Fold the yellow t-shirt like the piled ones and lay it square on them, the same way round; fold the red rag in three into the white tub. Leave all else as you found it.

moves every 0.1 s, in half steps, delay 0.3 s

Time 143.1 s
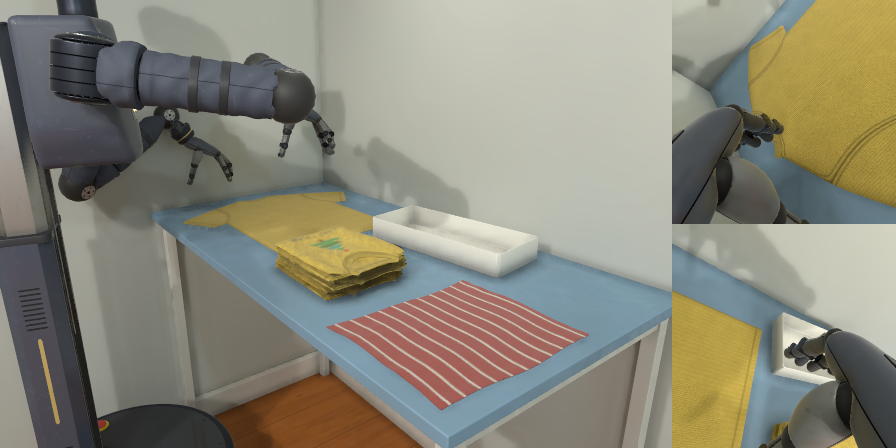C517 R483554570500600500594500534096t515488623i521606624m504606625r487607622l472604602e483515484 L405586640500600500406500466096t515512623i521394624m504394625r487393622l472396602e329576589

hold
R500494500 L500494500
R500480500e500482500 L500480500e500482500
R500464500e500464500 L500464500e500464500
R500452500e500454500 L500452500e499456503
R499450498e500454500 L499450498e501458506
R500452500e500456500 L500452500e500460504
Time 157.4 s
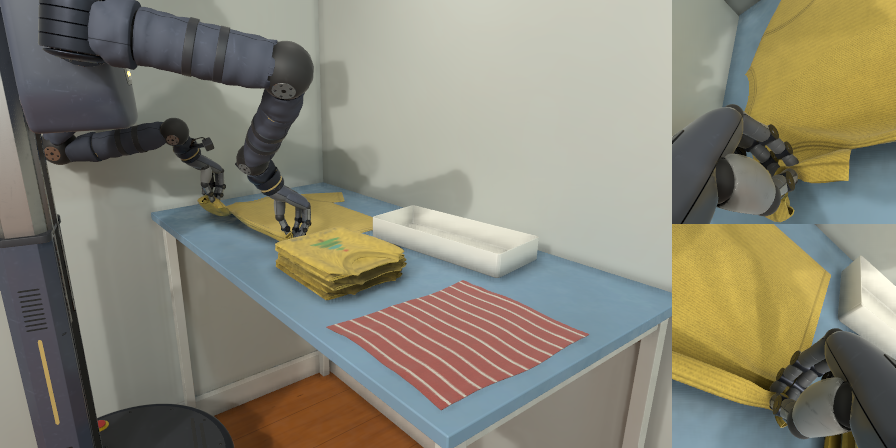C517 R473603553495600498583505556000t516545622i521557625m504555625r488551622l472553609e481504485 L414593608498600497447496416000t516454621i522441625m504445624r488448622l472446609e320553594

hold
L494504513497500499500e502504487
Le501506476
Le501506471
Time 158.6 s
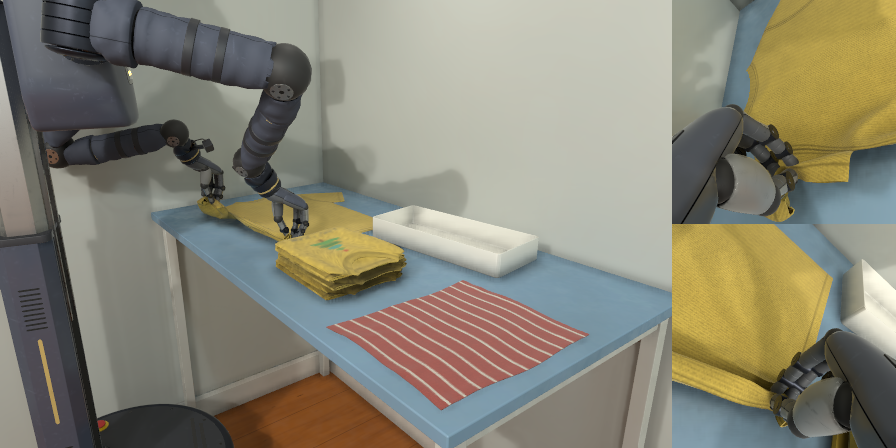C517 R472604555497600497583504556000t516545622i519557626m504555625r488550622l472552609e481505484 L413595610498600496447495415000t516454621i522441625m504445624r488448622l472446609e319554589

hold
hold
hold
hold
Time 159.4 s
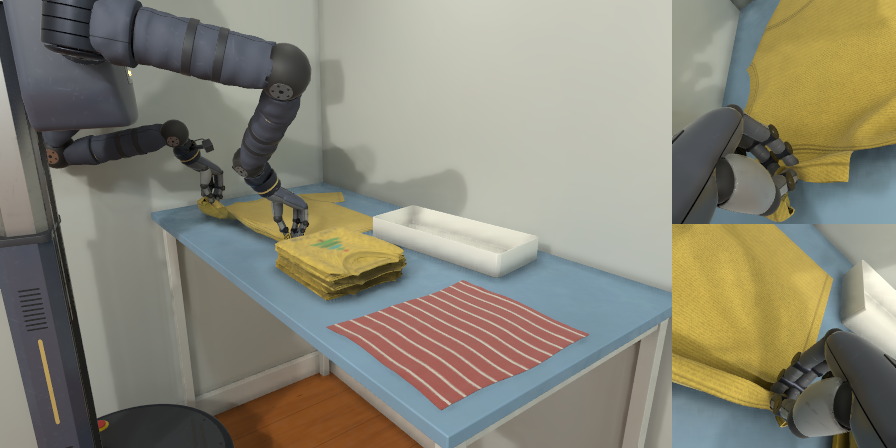C517 R472604555498600497583504556000t516545622i519557626m504555625r488550622l472552609e481505484 L412595610498600496447495415000t516454621i522441625m504445624r488448622l472446609e319554589

R503492505500500504500 L514480510498486501500
R508492505499500506500 L520476513495486503500
R509492506496500505500 L525476517493486504500
R509492506494500506500 L524476520493488504500
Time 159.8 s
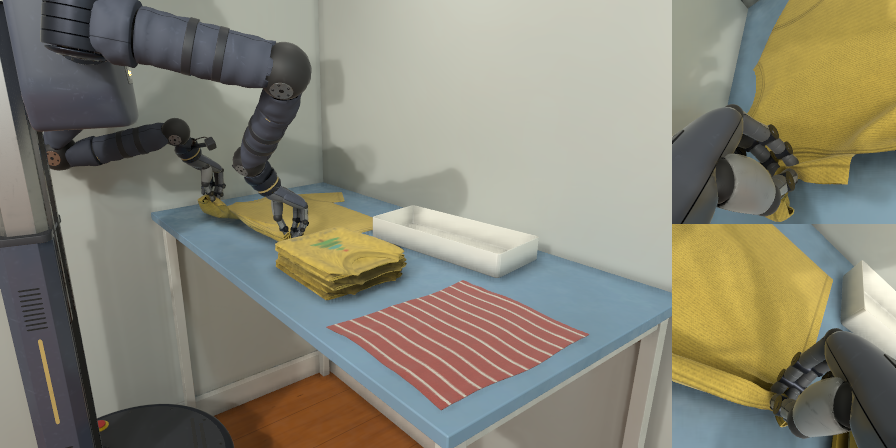C517 R472603555497600498583504556000t516545622i519557626m504555625r488550622l472552609e481505484 L413593611498600496452496412000t516454621i522441625m504445624r488448622l472446609e321555587

R509492506495500508500 L526478519493492504500
R509494506495500508500e501498497 L527480521492498503500
R509494506495500508500e500506496 L529482520492500503500
R509494506495500508500e501502497 L530484521492500505500
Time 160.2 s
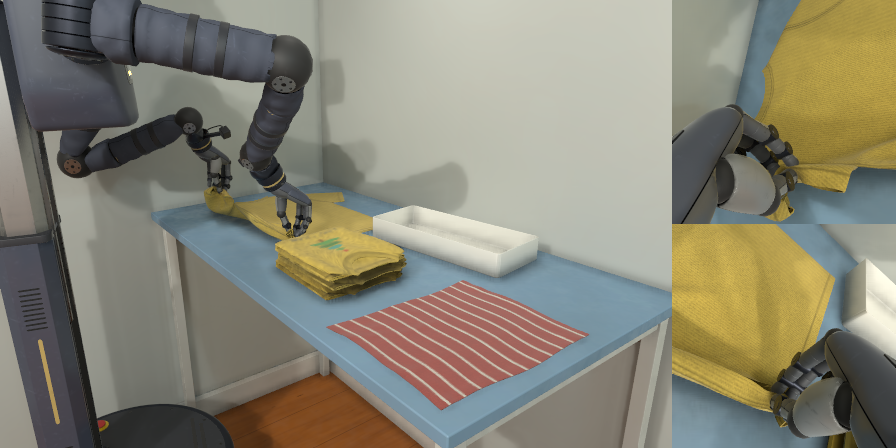C517 R473601556492600495582510556000t516545622i519557626m504555625r488550622l472552609e482502485 L418588615496600491461490409000t516454621i522441625m504445624r488448622l472446609e332560588

R511494507495500508500 L531486523490500504500
R511496507495500508500 L532490525490500504500
R512496509494500509500e500494507 L534492524490500504500
R510496508494500509500e499500506 L534494524490500504500
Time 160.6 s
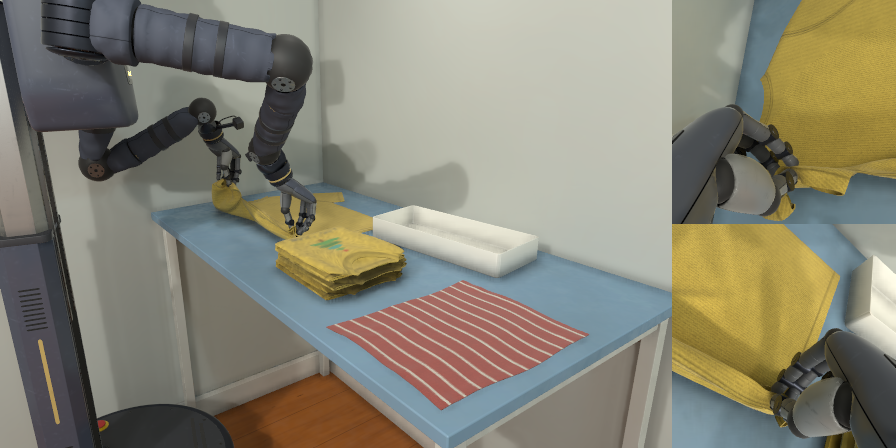C517 R475600557486599491582516555000t516545622i519557626m504555625r488550622l472552609e482502485 L425584619493599485462483409000t516455621i522441625m504445624r488448622l472446609e343564592

R510496508494500509500e498506501 L532496525490500504500
R511498507494500509500e498508501 L531498523490500504500
R511500507494500509500e498508504 L533502522490500504500
R509500506494500509500e497508507 L530504521490500504500
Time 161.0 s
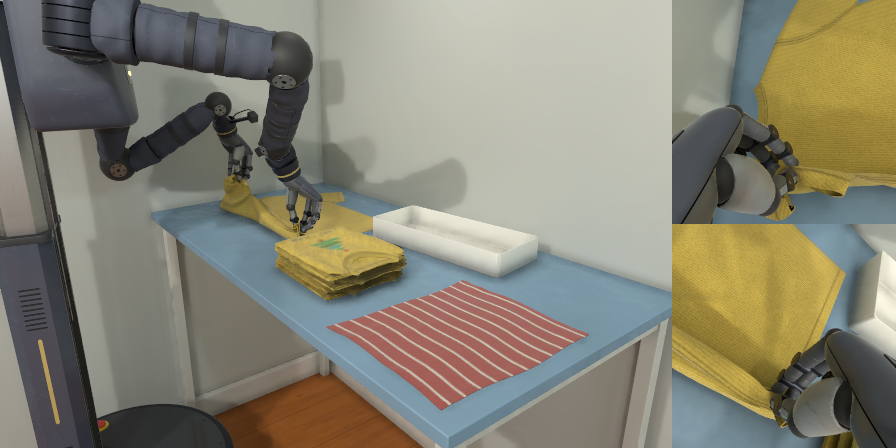C517 R477599559480597487580524554000t516545622i519557626m504555625r488550622l472552609e482500486 L432582624491597477462476411000t516455621i522441625m504445624r488448622l472446609e355565597

R505498504e498506501 L518502514
hold
R499500498
hold
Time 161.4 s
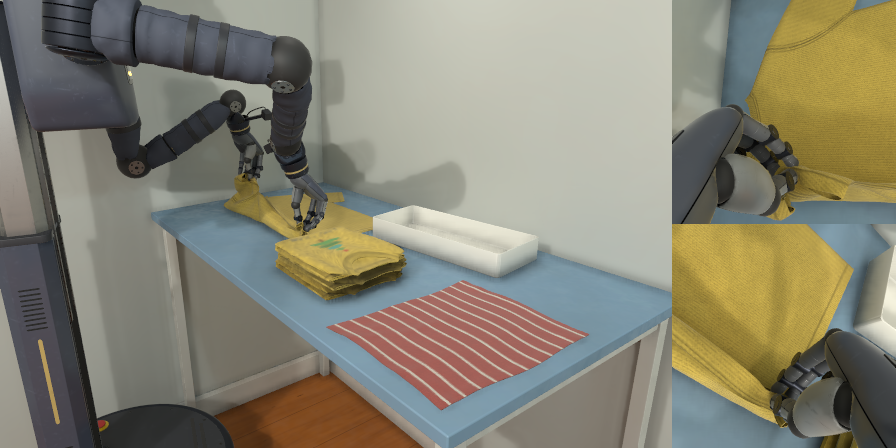C517 R479599560474595482579532553000t516545622i519557626m504555625r488550622l472552609e481502487 L438583628488595470463468413000t516455621i522441625m504445624r488448622l472446609e364564601

hold
hold
hold
L503500501498502501500
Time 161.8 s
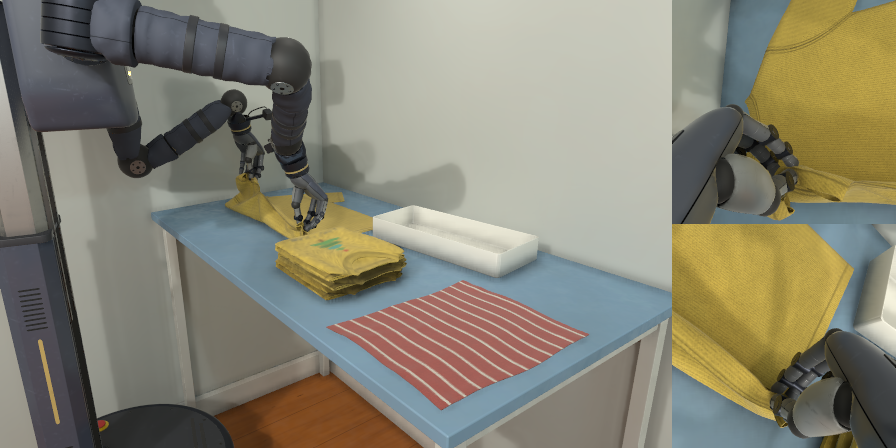C517 R479599560474595482579531553000t516545622i519557626m504555625r488550622l472552609e481503487 L439583628488595471463468413000t516455621i522441625m504445624r488448622l472446609e365564602

R506500501498500504500 L514504508495512503500
R511500503494500509500e497510502 L526508515492524505500
R511502507493498511500e495516503 L532512520490530506500
R511504507493500511500e494516506 L532514520490532506500
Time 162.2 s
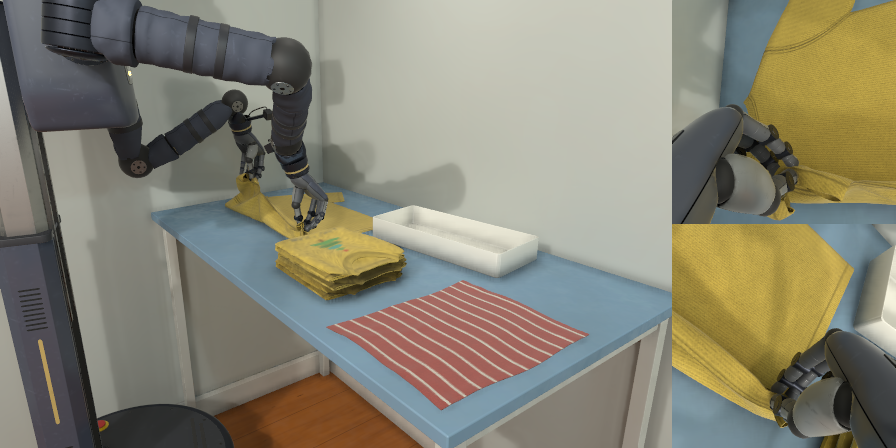C517 R479599560474595482579532553000t516545622i519557626m504555625r488550622l472552609e481503487 L439583629487594470462467414000t516455621i522441625m504445624r488448622l472446609e366564602

R509504506493500511500 L528516518490530506500
R509502506492500510500 L527518516490530506500
R509502506492500510500 L526520515491530508500
R508504505493500511500 L526522515491530508500
